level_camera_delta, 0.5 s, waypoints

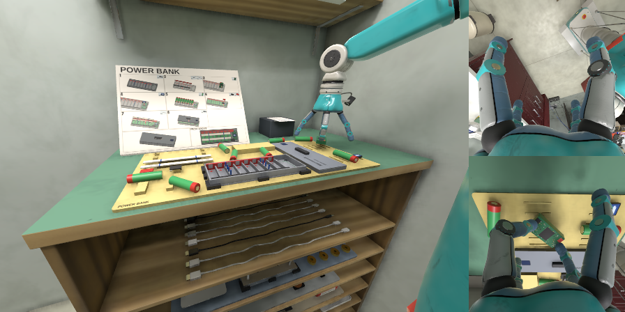R 285 124 518, 0 100 0, -45 0 -89, 42, tips 0 -27 123, 78 0 121, 0 28 123, -77 0 122. L -421 -257 -53, 0 100 0, 75 0 66, 126, tips 0 73 123, 73 0 123, 0 -73 123, -73 0 123. Base. Head -41 21. Camera 174, 0 35 94, 100 0 0

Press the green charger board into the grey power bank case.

R457492459499576500485t500507498i498500501m500489497r502500501 B500500500 E500500
